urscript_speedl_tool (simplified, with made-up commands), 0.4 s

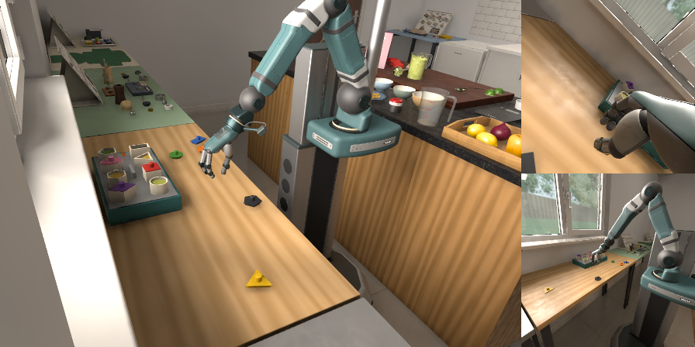R -101 547 991, -1 100 -1, -88 -2 -47, 24, tips 15 27 124, 24 66 126, 6 66 125. Base. Camera 643, 3 48 88, 100 -5 0

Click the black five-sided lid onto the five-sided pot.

speedl(in_tool([0.122, -0.174, 0.074, 0.03, -0.03, -0.33]), a=5)
rq_move(192)
set_thumb([0.000, 0.000, 0.000])
set_index([0.000, 0.000, 0.000])
set_middle([0.000, 0.000, 0.000])
set_base([0.000, 0.000, 0.000])
